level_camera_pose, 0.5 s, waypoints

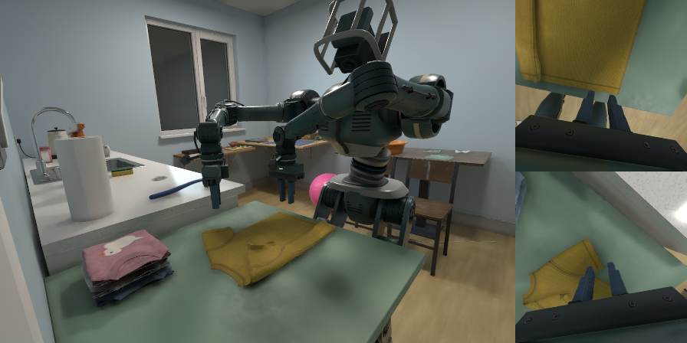R -136 255 711, 1 100 0, -2 0 100, 25. L 83 279 784, 1 100 0, -69 0 72, 25. Base. Camera 1182, -1 23 97, 100 5 0
R466564428501600500498500600025 L521570446501600500431500572025 B500500500

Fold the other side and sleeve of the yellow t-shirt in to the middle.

R461573421500600500441500581025 L516575450500600500431500572025
